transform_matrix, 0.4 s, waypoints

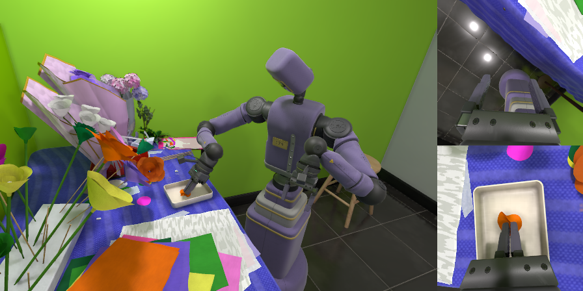R 436 -220 21, 54 -24 -81, -41 -91 -1, 2. L 354 152 120, 34 0 -94, 0 -100 0, 68. Camera 1033 314 649, -73 -50 -48, -59 80 6
right matrix: 0.733 -0.409 0.544 0.436 -0.333 -0.913 -0.237 -0.220 0.593 -0.008 -0.805 0.021; gripper: 0.002
left matrix: 0.940 -0.003 0.341 0.354 -0.002 -1.000 -0.004 0.152 0.341 0.003 -0.940 0.120; gripper: 0.068

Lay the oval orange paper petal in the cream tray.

right matrix: 0.738 -0.404 0.540 0.437 -0.330 -0.915 -0.233 -0.220 0.589 -0.006 -0.808 0.017; gripper: 0.025
left matrix: 0.940 -0.003 0.340 0.354 -0.002 -1.000 -0.004 0.151 0.340 0.003 -0.940 0.120
